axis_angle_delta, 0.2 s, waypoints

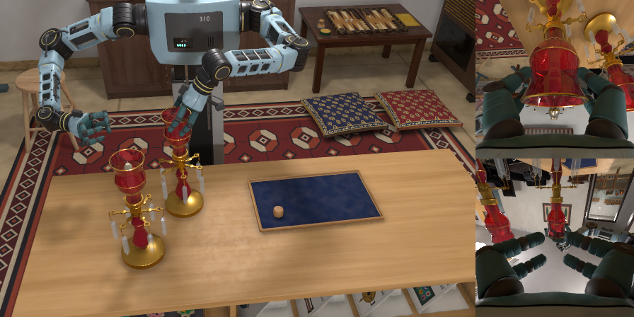R 408 -290 257, 40 92 -1, -92 40 0, 24, tips 19 -20 109, 19 20 109, -19 20 109, -19 -20 109. L 497 -67 336, -2 -54 -84, 100 -6 1, 64, tips 18 39 131, 19 -41 131, -19 -47 131, -19 46 131. Base. Camera 1660 -7 1118, -78 8 -62, 10 100 1

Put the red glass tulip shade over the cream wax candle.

right position: 0.0 0.1 0.0; rotation: -0.46 -0.06 -0.88 0.7; gripper: 2.3; thumb: 0.0 0.0 0.0; index: 0.0 0.0 0.0; middle: 0.0 -0.1 0.0; ring: 0.0 0.0 0.0
left position: 0.0 0.0 0.0; rotation: 0.99 -0.06 -0.12 0.2; gripper: 6.5; thumb: 0.0 0.2 0.0; index: 0.0 -0.2 0.0; middle: 0.0 -0.2 0.0; ring: 0.0 0.1 0.0
base: 0.0 0.0 0.0
